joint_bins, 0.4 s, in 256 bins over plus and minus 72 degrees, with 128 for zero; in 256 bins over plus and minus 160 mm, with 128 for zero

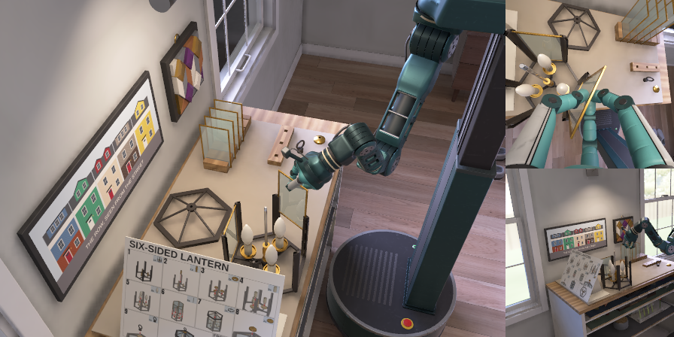R joints -69 31 115 -31 -100 156, 366 362 1121, 52 -24 -82, -46 -89 -3, 0, tips 0 -10 152, 6 3 152, -6 3 151. Torso joints 753. Base. Camera 174 1265 2116, 23 -66 -71, -95 -30 -3

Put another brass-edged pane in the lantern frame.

128 114 118 129 149 140 22 128 128 128 128 128 128 128 128 128 128 128 128 128
